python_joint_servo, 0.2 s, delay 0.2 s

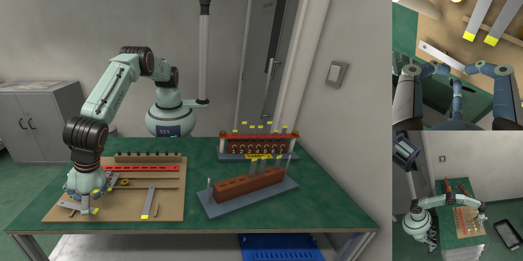R joints 8 60 53 -17 63 -82, 657 -168 43, -2 -28 -96, 15 95 -28, 31, tips 0 -23 132, 20 11 132, -20 12 133. Torso joints 313. Base. Camera 1040 156 493, -88 1 -47, 1 100 0
arm.servo_j([0.147, 1.043, 0.917, -0.301, 1.094, -1.425])
arm.gripper.move(0.031)
arm.move_thumb(0.000, -0.023, 0.132)
arm.move_index(0.020, 0.011, 0.132)
arm.move_middle(-0.020, 0.012, 0.133)
torso.move(0.313)
base.move(0.000, 0.000, 0.000)

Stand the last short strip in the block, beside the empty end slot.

arm.servo_j([0.153, 1.075, 0.882, -0.300, 1.104, -1.435])
arm.move_middle(-0.021, 0.012, 0.133)
